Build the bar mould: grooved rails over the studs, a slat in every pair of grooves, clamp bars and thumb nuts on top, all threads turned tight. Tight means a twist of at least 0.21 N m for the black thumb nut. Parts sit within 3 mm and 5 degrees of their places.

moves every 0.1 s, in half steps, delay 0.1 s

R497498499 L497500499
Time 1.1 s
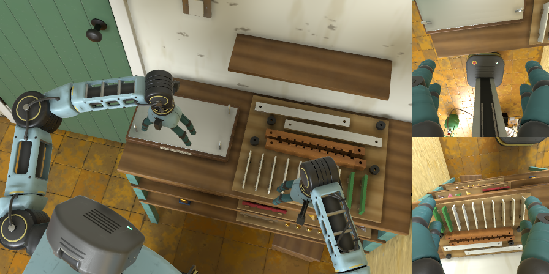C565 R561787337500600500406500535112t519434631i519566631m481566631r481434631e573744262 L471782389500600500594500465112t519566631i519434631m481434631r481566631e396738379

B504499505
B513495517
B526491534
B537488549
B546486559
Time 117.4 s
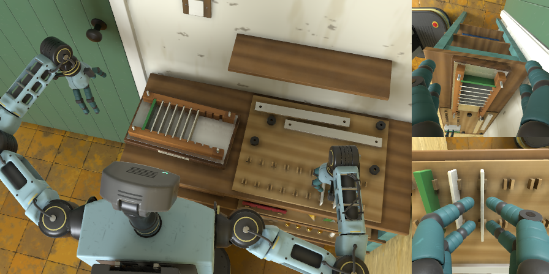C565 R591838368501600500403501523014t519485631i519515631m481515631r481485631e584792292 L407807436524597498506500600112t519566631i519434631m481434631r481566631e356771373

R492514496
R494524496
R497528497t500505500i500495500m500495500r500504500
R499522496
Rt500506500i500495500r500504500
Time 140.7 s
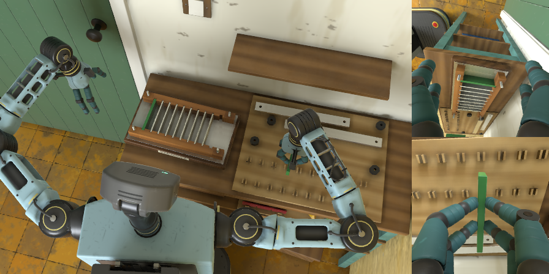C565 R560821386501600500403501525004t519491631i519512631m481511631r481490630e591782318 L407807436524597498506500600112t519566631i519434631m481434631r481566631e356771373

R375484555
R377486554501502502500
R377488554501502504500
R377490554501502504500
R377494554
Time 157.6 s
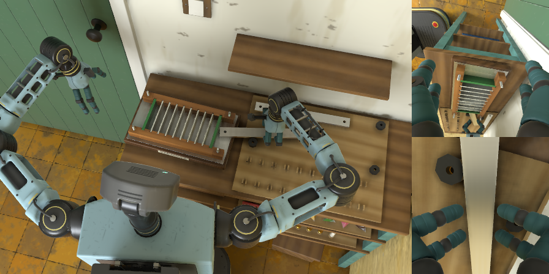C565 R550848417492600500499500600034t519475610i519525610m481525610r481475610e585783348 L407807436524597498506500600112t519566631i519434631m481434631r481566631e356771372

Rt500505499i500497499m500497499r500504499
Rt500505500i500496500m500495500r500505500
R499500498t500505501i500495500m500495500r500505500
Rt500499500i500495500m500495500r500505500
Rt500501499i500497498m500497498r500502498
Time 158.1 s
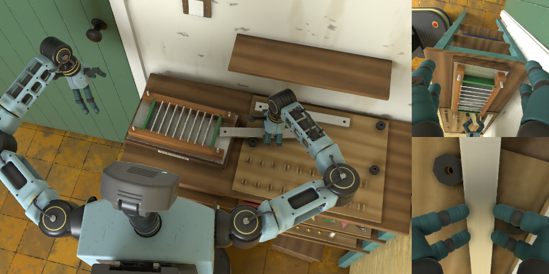C565 R550848417492600500499499600024t519481609i519521609m481520609r481480609e585783348 L407807436524597498506500600112t519566631i519434631m481434631r481566631e356771372

Rt500504498i500495497m500495497r500505497
Rt500505498i500495497m500494497r500506497
Rt500505498i500494497m500494497r500507497
R499500498i500493496m500493496r500507496
Rt500506497m500492496r500508496
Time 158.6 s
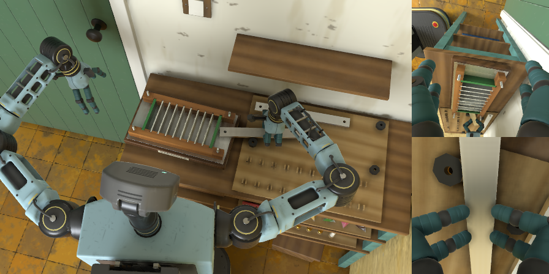C565 R550848417492600501499499600022t519481609i519519609m481519609r481481609e585783348 L407807436524597498506500600112t519566631i519434631m481434631r481566631e356771372

R499498498i500492495m500491495r500509495
R499494498
R501486497t500507496i500490494m500490494r500510494
R505476496
R506460494504500501500t500508495i500489493m500489493r500511493
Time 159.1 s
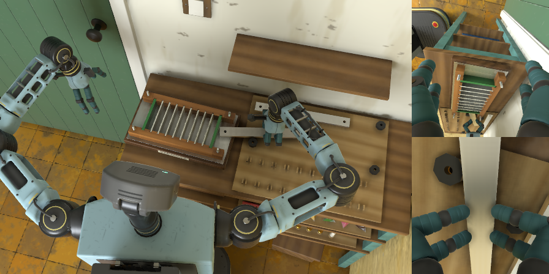C565 R550847417492600500499500600022t519481609i519519609m481519609r481481609e585783348 L407807436524597498506500600112t519566631i519434631m481434631r481566631e356771372

R503448491508500504500
R486438490514502506500i500488492m500487492r500512492
R463436491518504505500e506484479
R425438503520508502500t500509494i500487491m500486491r500513491e496478508
R394446515516512499500
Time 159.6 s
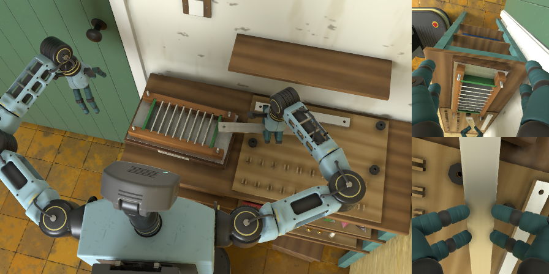C565 R545835416490599511501489599022t519481609i519519609m481519609r481481609e587780343 L407807436524597498506500600112t519566631i519434631m481434631r481566631e356771372

R372456526511516496500
R366462533506516494500
R363468538502518493500
R364470541500516494500
R365474545494516496500e395470611
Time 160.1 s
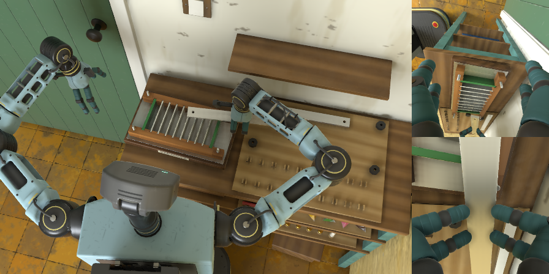C565 R520828423496599516512484598022t519481609i519519609m481519609r481481609e579776358 L407807436524597498506500600112t519566631i519434631m481434631r481566631e356771372

R367476549491516497500
R368482555487516498500
R373488557483516499500
R389504554484514501500
R412518545485512500500
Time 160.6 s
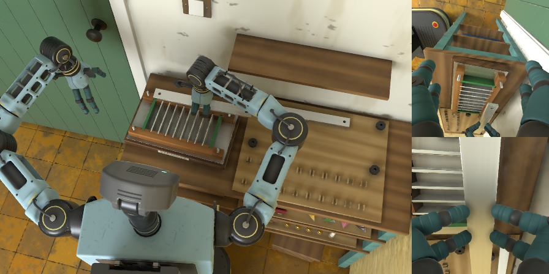C565 R490824436501600505525495597022t519481609i519519609m481519609r481481609e547772383 L407807436524597498506500600112t519566631i519434631m481434631r481566631e356771372

R442532529490508501500
R471536515
R491528505
hold
hold
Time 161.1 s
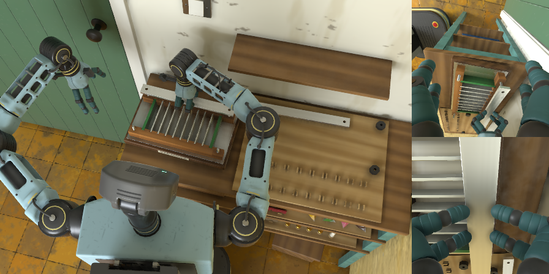C565 R481831440501600500529500596022t519481609i519519609m481519609r481481609e536775387 L407807436524597498506500600112t519566631i519434631m481434631r481566631e355771372

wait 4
R503498497
hold
R503498497
hold
hold
R501498497
R501502496
R501506496
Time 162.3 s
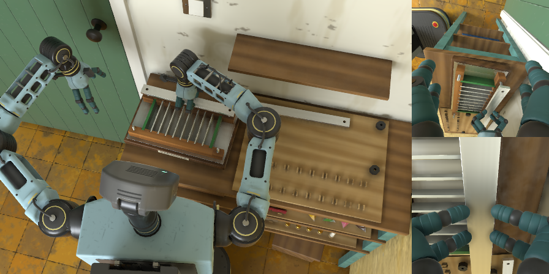C565 R482831440500600500529500596022t519481609i519519609m481519609r481481609e537776387 L407807436524597498506500600112t519566631i519434631m481434631r481566631e355771372

R501508496
R501508497
R501510497
hold
R501504497
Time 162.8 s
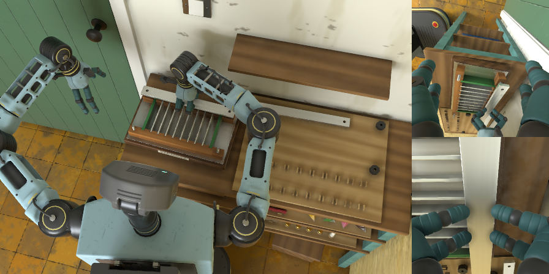C565 R482834440500600500529500596022t519481609i519519609m481519609r481481609e537777387 L407807436524597498506500600112t519566631i519434631m481434631r481566631e355771372

hold
hold
hold
R501510497e499498498
R501524497t500508495i500489493m500489493r500511493
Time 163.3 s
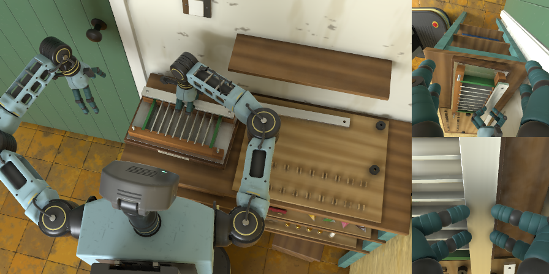C565 R482834440500600500528500596022t519481609i519519609m481519609r481481609e537777387 L407807436524597498506500600112t519566631i519434631m481434631r481566631e355771372

R501524497t500503499i500496498m500496498r500504498
Rt500499500i500501500m500501500r500499500
R501502497t500496500i500503500m500503500r500496500
Rt500495500i500505500m500505500r500494500
Rt500494501i500506501m500506501r500494501
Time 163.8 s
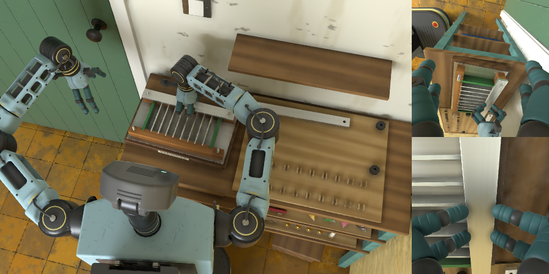C565 R482838440500600500528500596026t519479609i519521609m481521609r481479609e537778387 L407807436524597498506500600112t519566631i519434631m481434631r481566631e356771372

R501498497
R501482497t500498501
R505466496t500497503i500503503m500503503r500497503
R515450493504500501500t500486514i500516517m500516517r500484517
R531448486508498499500t500483520i500520521m500520521r500480521
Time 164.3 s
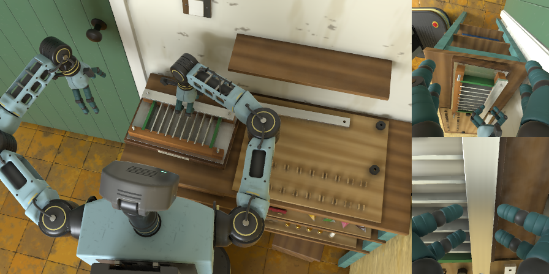C565 R482834440500600500528500596039t519473612i519527612m481527612r481473612e537777387 L407807436524597498506500600112t519566631i519434631m481434631r481566631e356771372

R561460474514498498500i500516516m500516516
R591476462520496496500
R616498455522496495500t500497502e620490443
R630512452522496495500
R635524457520496496500t500498501
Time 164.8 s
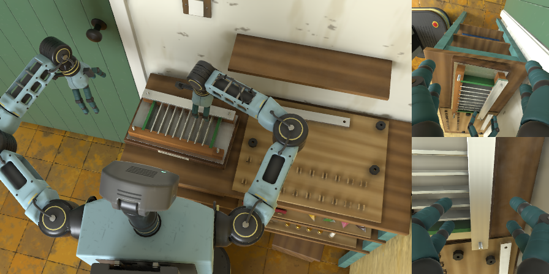C565 R498828434502599514526486596074t519456630i519546631m481546631r481454631e554773380 L407807436524597498506500600112t519566631i519434631m481434631r481566631e356771372

R635532463516496497500
R635536469512496498500
R635540476508498499500
R635540482504498501500e564520412
R635540490e550516421
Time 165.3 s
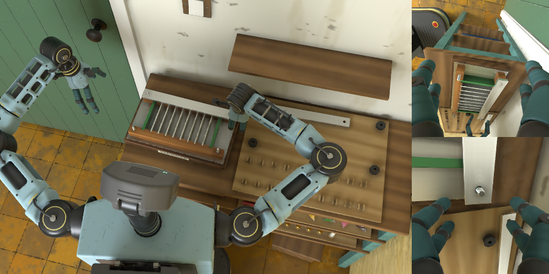C565 R527836428502597525523475594076t519454631i519546631m481546631r481454631e577777361 L407807436524597498506500600112t519566631i519434631m481434631r481566631e356771372

R635538497498498501500
R637534502492498501500
R638530510485498500500
R636522517479498500500
R627512522473498500500
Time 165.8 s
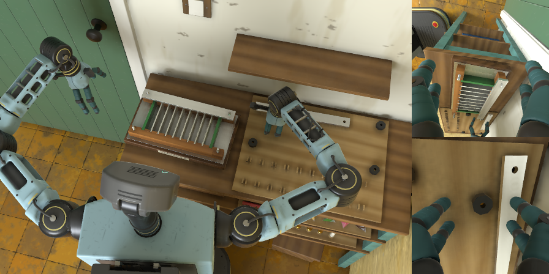C565 R557844428501598520522480596076t519454631i519546631m481546631r481454631e586781347 L407807436524597498506500600112t519566631i519434631m481434631r481566631e356771372

R615502524471498501500
R588496520475500500500e471492553
R561494514481500500500
R532492509489500497500
R514494504
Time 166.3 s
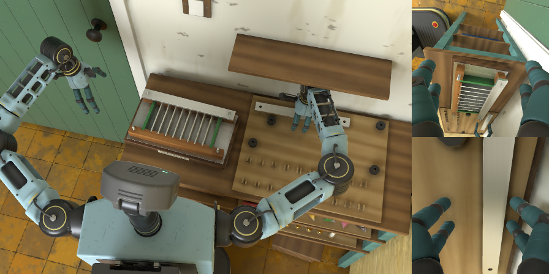C565 R578845432499600501521499598076t519454631i519546631m481546631r481454631e582780354 L407807436524597498506500600112t519566631i519434631m481434631r481566631e356771372

hold
hold
hold
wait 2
R496498499
hold
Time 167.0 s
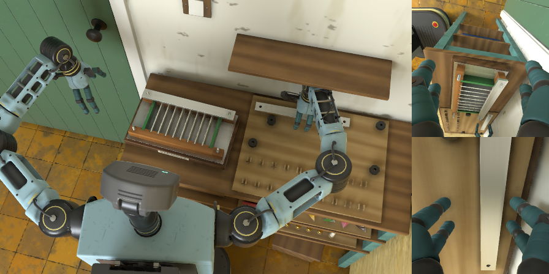C565 R579844433500600500521500598076t519454631i519546631m481546631r481454631e581780356 L407807436524597498506500600112t519566631i519434631m481434631r481566631e356771372

hold
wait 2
R499504496
R499512496
R498518494
R498518492
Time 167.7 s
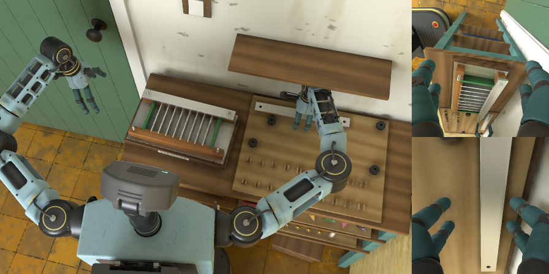C565 R578845432500600500521500598076t519454631i519546631m481546631r481454631e581781356 L407807436524597498506500600112t519566631i519434631m481434631r481566631e356771372

R496512482
R494504475
R492500469
R493498471i500499500
R495500478
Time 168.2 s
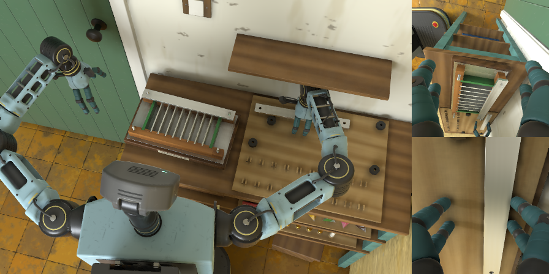C565 R577848429500600500521499598076t519454631i519547631m481547631r481454631e583781352 L407807436524597498506500600112t519566631i519434631m481434631r481566631e356771372

R498498486i500498500m500498500
R498490492
R499482496t500503497i500499500m500499500r500504496
R501480502t500511487m500501500r500513484
R504482507t500516482i500501500m500501500r500516482
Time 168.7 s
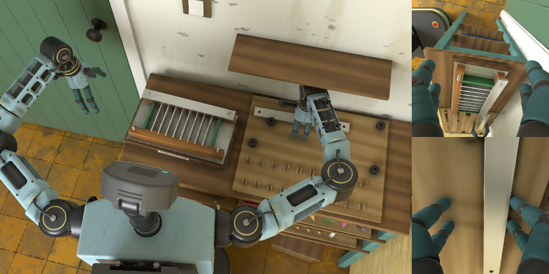C565 R577846426500600500521500598073t519457630i519546631m481546631r481457629e584781350 L407807436524597498506500600112t519566631i519434631m481434631r481566631e356771372

R506490513t500513485r500513485
R507494515t500504496i500496500m500496500r500502498
R507500517t500501501i500484495m500484496r500504500
R507502517t500503497i500490488m500491489r500503496
R507506515t500503496i500487482m500487482r500503495
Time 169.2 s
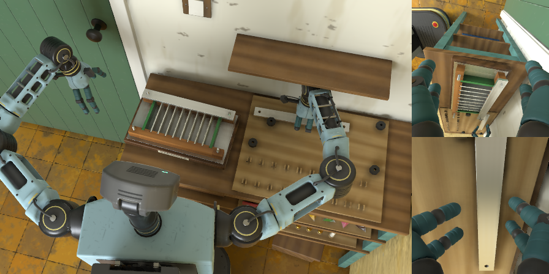C565 R579845430500600500521500598051t519471615i519537629m481538630r481471616e582781354 L407807436524597498506500600112t519566631i519434631m481434631r481566631e356771372

R507508515t500502496i500492485m500492484
R504512511t500500499i500496494m500495493r500500499
R503512510t500505497i500496500m500496500r500508496
R504514505t500500499i500498497m500498497r500501500
R501512502t500502499i500495497m500495497r500504499
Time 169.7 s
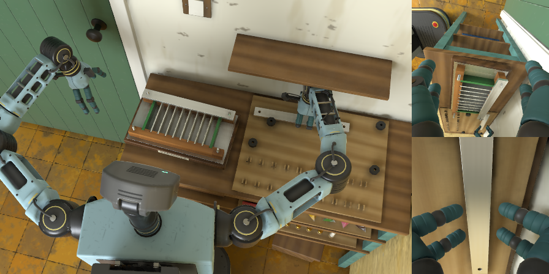C565 R580847433500600500521500598038t519475610i519528615m481528615r481475611e581782356 L407807436524597498506500600112t519566631i519434631m481434631r481566631e356771372

R500508500t500498501i500499496m500499496r500497501
hold
Rt500498501
Ri500501500
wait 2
R499502492
R498506486
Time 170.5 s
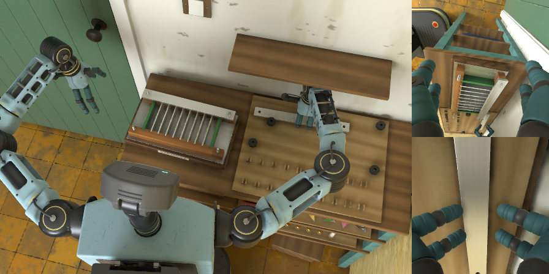C565 R580848433500600500521500598036t519474611i519526611m481526611r481474611e580782357 L407807436524597498506500600112t519566631i519434631m481434631r481566631e356771372

R498514486
R497518490t500503498i500497498m500497498r500503498
R499516496
Rt500504499m500497499r500503499
Rt500505500i500496500m500495500r500505500
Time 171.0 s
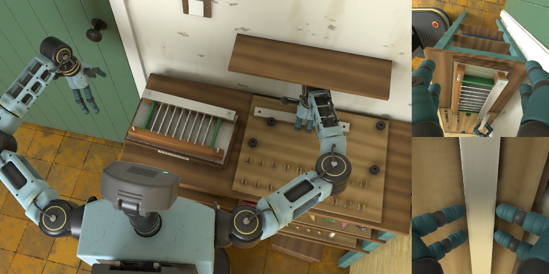C565 R580851431500600500521500598032t519476609i519524610m481524610r481476609e581783356 L407807436524597498506500600112t519566631i519434631m481434631r481566631e356771372

Rt500505500i500495500m500495500r500505500
Rt500501500i500495500m500495500r500505500
R499500498t500501499i500498499m500497499r500502499
Rt500504498i500495497m500495497r500505497
Ri500495497m500495497r500505497
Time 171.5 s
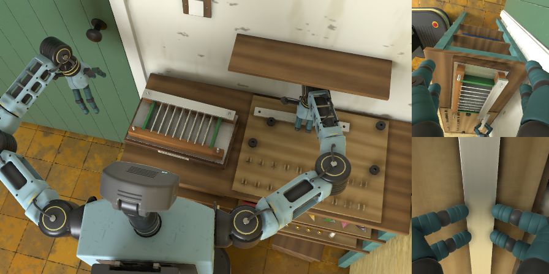C565 R580851432500600500521500598023t519480609i519519609m481519609r481481609e581783356 L407807436524597498506500600112t519566631i519434631m481434631r481566631e356771372

Rt500504498i500495497m500494497r500506497
Rt500505498i500494497r500507497
Ri500493496m500493496r500507496
R499500498i500492496m500492496r500508496
R499498498t500506497i500492495m500491495r500509495
R499494498
R499488498t500507496i500490494m500490494r500510494
R499478498
R499468496i500489493m500489493r500511493
R496464493501498502500
R486466483506494504500t500508495i500488492m500487492r500512492
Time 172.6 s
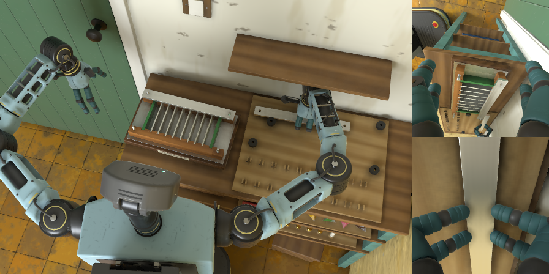C565 R580848431500600500521500598022t519481609i519519609m481519609r481481609e581782355 L407807436524597498506500600112t519566631i519434631m481434631r481566631e356771372

R473474469511488507500
R449484447516480510500t500509494i500486491m500486491r500513491
R427492431518474511500
R405490426518474511500
R391482430514476510500
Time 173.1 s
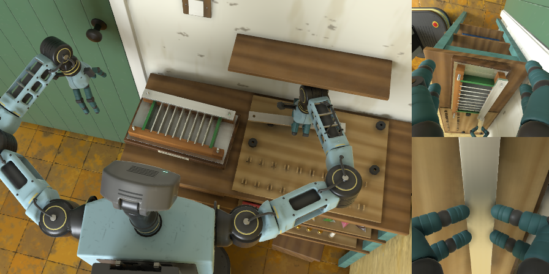C565 R573845424495600508511493599022t519481609i519519609m481519609r481481609e587782344 L407807436524597498506500600112t519566631i519434631m481434631r481566631e356771372

R381472442507484510500
R373468452e501490497 Le503498501
R369464466497500505500
R368462475495504504500
R367462479492508502500
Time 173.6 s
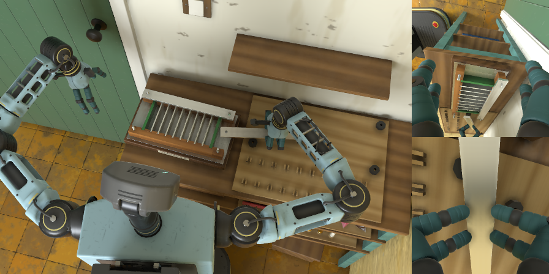C565 R545839412489598514501486599022t519481609i519519609m481519609r481481609e588780339 L407807436524597498506500600112t519566631i519434631m481434631r481566631e356771372

R367462484492512501500
R365462486491514499500e455472594
R364462489491514497500e446468599
R365464491492514494500e430466604
R365466491492514494500e421468601
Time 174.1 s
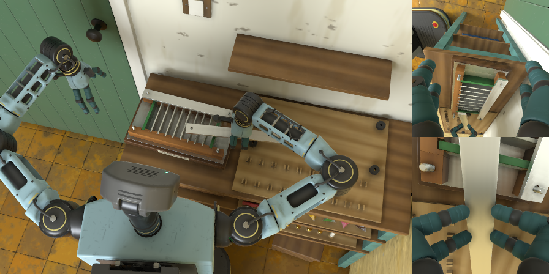C565 R516831409492599508511493599022t519481609i519519609m481519609r481481609e579775358 L407807436524597498506500600112t519566631i519434631m481434631r481566631e356770372

R365468491492516494500e406470599
R365468491492516496500e398468589
R365474491492516496500
R369482490492514496500
R386498490494512496500
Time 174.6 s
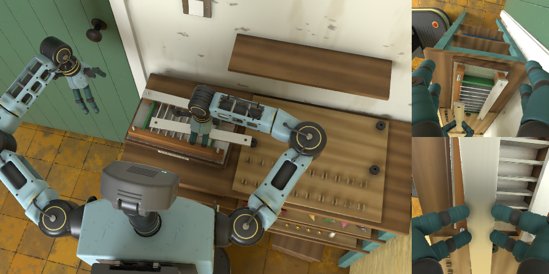C565 R490826408497600503521497598022t519481609i519519609m481519609r481481609e562769375 L407807436524597498506500600112t519566631i519434631m481434631r481566631e356771372

R407514492497510497500
R442528496497508499500
R470534497
R491526497
hold
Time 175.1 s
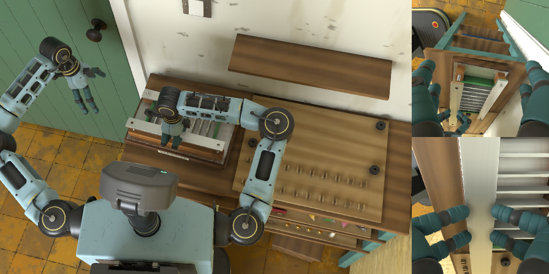C565 R472830407500600499529501596022t519481609i519519609m481519609r481481609e544770384 L407807436524597498506500600112t519566631i519434631m481434631r481566631e356771372

R501502497
hold
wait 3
R504498499
hold
hold
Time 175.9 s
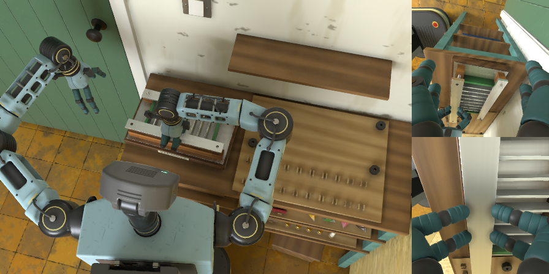C565 R472831407500600500529500596022t519481609i519519609m481519609r481481609e545771384 L407807436524597498506500600112t519566631i519434631m481434631r481566631e356771372

R503498497
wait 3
R501500497502500499500
R501504496
R501508496
R501510496
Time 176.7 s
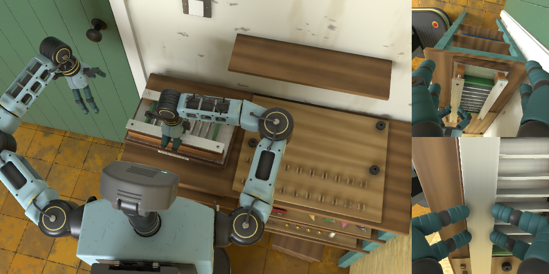C565 R472832407500600500529500596022t519481609i519519609m481519609r481481609e545771384 L407807436524597498506500600112t519566631i519434631m481434631r481566631e356771372

R501510497
R501508497
hold
hold
hold
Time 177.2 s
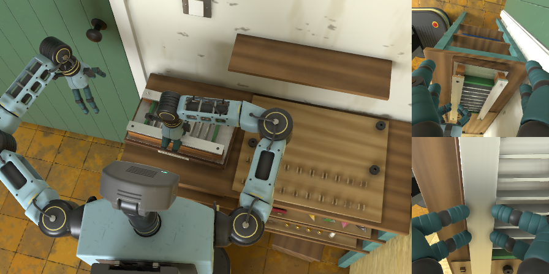C565 R472834406500600500529500596022t519481609i519519609m481519609r481481609e545772384 L407807436524597498506500600112t519566631i519434631m481434631r481566631e356771372

R501514497e496500501
R502528499t500507496i500489493m500489493r500510494
R502528499t500502499i500496498m500496498r500504498
R501514497t500499500i500501500m500501500r500499500
R503504497t500497500i500504500m500504500r500497500
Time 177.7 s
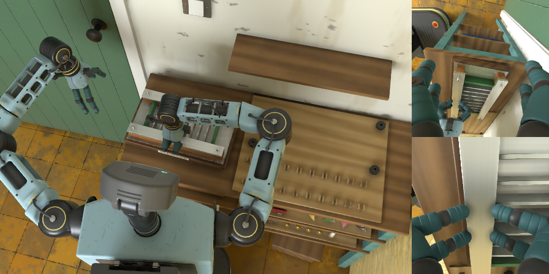C565 R472838407500600500529500596022t519481609i519519609m481519609r481481609e544773384 L407807436524597498506500600112t519566631i519434631m481434631r481566631e356771372

Rt500495500i500505500m500505500r500495500
Rt500494501i500506501m500506501r500494501
R501496497
R501482497t500498501r500497501
R501464497
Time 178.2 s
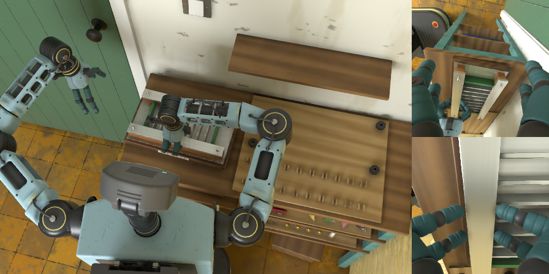C565 R472838406500600500529500596034t519475609i519525610m481525610r481475610e545773384 L407807436524597498506500600112t519566631i519434631m481434631r481566631e356771372

R501452497
R499450498
R502464499
hold
hold
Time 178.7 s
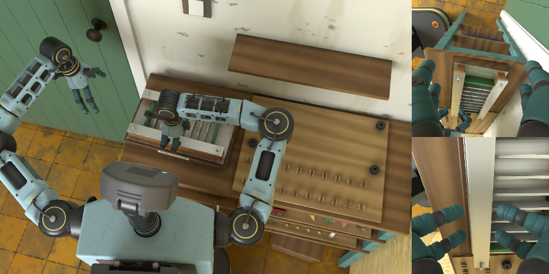C565 R472829406500600500529500596035t519474610i519526610m481526610r481474610e545770383 L407807436524597498506500600112t519566631i519434631m481434631r481566631e356771372

hold
Rt500499501i500501501
Rt500495507i500505507m500505507r500495507
Rt500483516i500518517m500518517r500482517
Rt500471519i500531520m500531520r500469520
Rt500468513i500530514m500530514r500470514
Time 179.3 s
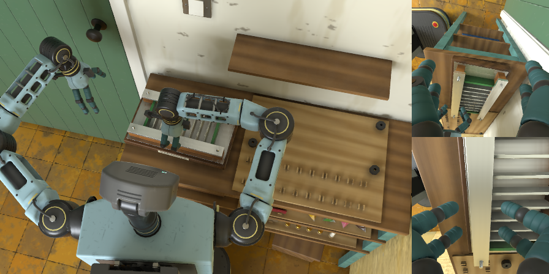C565 R472829406500600500529500596058t519463622i519536622m481536622r481464622e545770383 L407807436524597498506500600112t519566631i519434631m481434631r481566631e356771372

Rt500480505i500524505m500524505r500476505
Rt500489501m500513501r500487501
Rt500496500
Ri500502500
R504498499t500506499i500493500m500493500r500507500
R517498501502504499500t500512500i500487500m500488500r500512500
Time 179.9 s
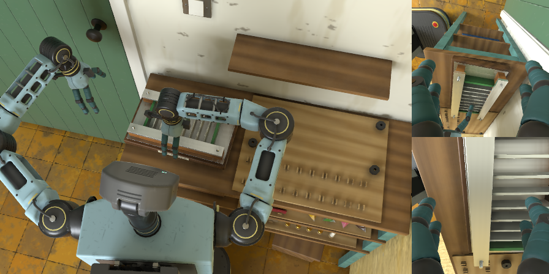C565 R472829406500600500529500596112t519434631i519566631m481566631r481434631e545770383 L407807436524597498506500600112t519566631i519434631m481434631r481566631e356771372

R533496506504508501500t500511500i500488500m500488500r500512500
R554492512507514502500t500512500i500488500m500489500r500511500
R570490515507516502500t500511500i500488500m500489500r500511500
R581490516507518502500t500511500i500488500m500489500r500511500e563496467
R583490517507520502500t500511500i500488500m500489500r500511500e564496463
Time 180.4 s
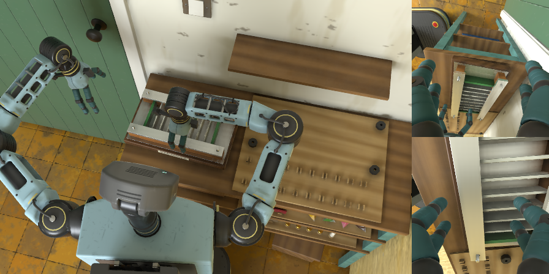C565 R481828409499600504536496593077t519453631i519547631m481548631r481452631e555769379 L407807436524597498506500600112t519566631i519434631m481434631r481566631e356771372

R583492517509520503500t500511500i500488500m500489500r500511500e562498459
R581492516509520503500t500511500i500488500m500489500r500511500
R583494516509520503500t500511500i500489500m500489500r500511500
R583498516507520502500t500505500i500495500m500494500r500510500
R583502516507520502500t500504500i500495500m500495500r500505500
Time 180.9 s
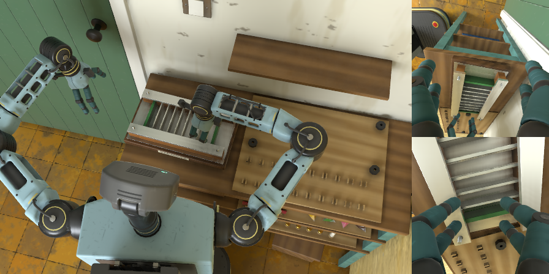C565 R499826413497599511550492586044t519470631i519530631m481532631r481468632e569770369 L407807436524597498506500600112t519566631i519434631m481434631r481566631e356771372

R582506514507518502500t500503499m500496499r500503499
R581510512508518504500t500508498i500490498m500490498r500509498
R581514510508518504500t500501500i500499500m500497500r500502500
R581520510506518504500
R581524510506516504500t500497501m500502501e533514452
